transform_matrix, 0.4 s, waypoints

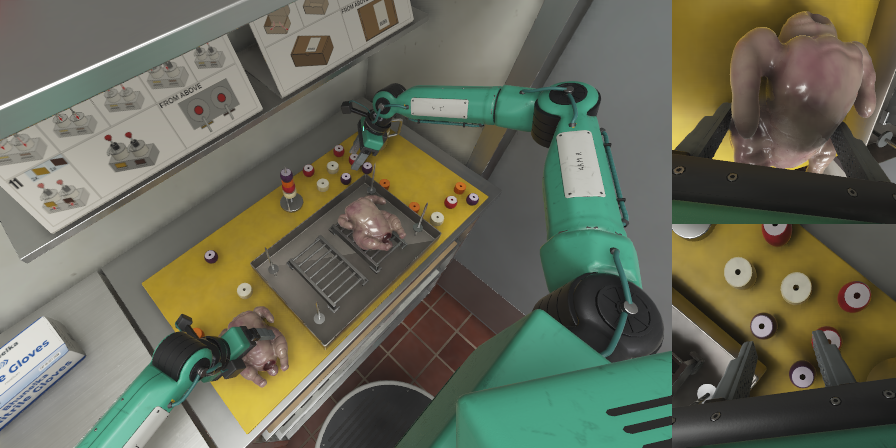R 676 -443 85, 22 32 -92, 75 -66 -4, 55. L 458 98 53, -5 -41 -91, -12 -90 41, 97. Base. Camera 212 73 856, 38 -36 -86, -69 -72 0
right matrix: 0.621 0.751 0.223 0.676 0.682 -0.659 0.317 -0.443 0.385 -0.045 -0.922 0.085; gripper: 0.055
left matrix: 0.991 -0.120 -0.051 0.458 -0.130 -0.903 -0.410 0.098 0.003 0.414 -0.910 0.053; gripper: 0.097
base: 0.000 0.000 0.000

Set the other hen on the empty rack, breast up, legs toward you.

right matrix: 0.704 0.631 0.325 0.714 0.573 -0.776 0.265 -0.424 0.420 0.000 -0.908 0.075
left matrix: 0.992 -0.120 -0.050 0.458 -0.130 -0.904 -0.408 0.098 0.004 0.411 -0.912 0.052; gripper: 0.070
